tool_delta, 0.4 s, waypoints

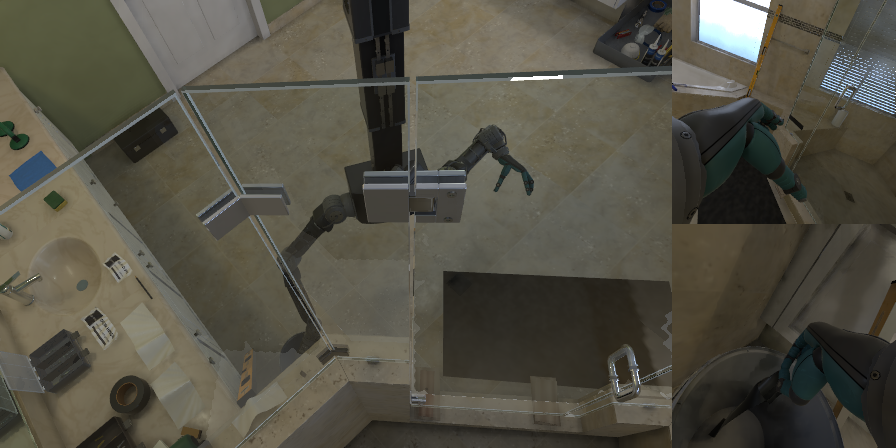R -469 2351 510, -10 97 -22, -55 -24 -80, 0, tips 18 40 108, 19 51 108, 7 45 63, -10 43 55. L 455 1615 973, -17 56 -81, -94 16 30, 96, tips 15 12 123, 21 -106 124, 4 -106 125, -13 -107 122. Base. Camera 2668, -12 87 47, 99 14 0

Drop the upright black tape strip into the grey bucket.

R463489561500500500500t504523482i506478482m500500500r500500500 L500500500
